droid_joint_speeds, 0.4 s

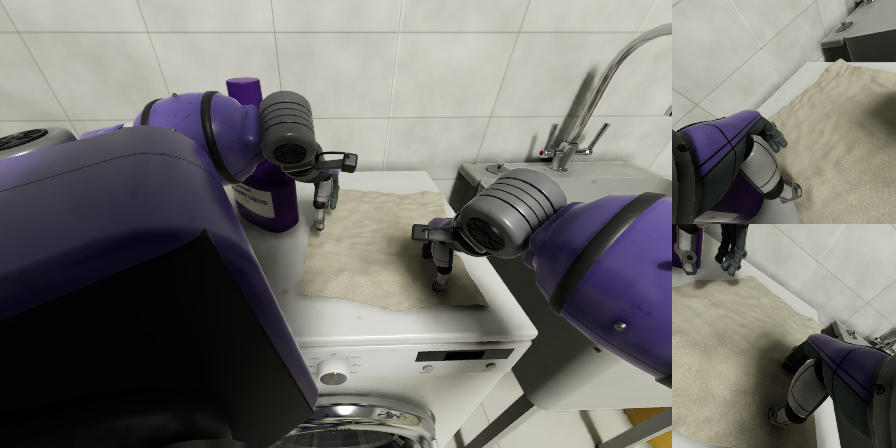R joints 123 -10 -92 79 -115 58 -137, 470 273 865, 1 1 -100, 59 81 1, 56, tips 14 13 124, 21 84 125, 4 84 125, -12 84 122. L joints -48 69 90 136 58 -85 71, 358 466 910, 1 1 -100, -69 -72 -1, 58, tips 15 -10 125, 21 -83 126, 4 -83 125, -12 -84 122. Torso joints 312. Camera 159 76 1207, 40 70 -60, 87 -50 0

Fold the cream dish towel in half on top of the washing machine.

[0.01, 0.03, -0.01, 0.09, -0.05, 0.04, 0.12, 0.37, 0.003, -0.006, 0.001, 0.000, 0.000, 0.000, 0.000, -0.002, -0.001, 0.000, 0.000, 0.000, 0.00, 0.00, 0.00, 0.00, 0.00, 0.00, 0.00, 0.40, 0.000, 0.000, 0.000, 0.000, 0.000, 0.000, 0.000, 0.000, 0.000, 0.000, 0.000, 0.000, 0.000]
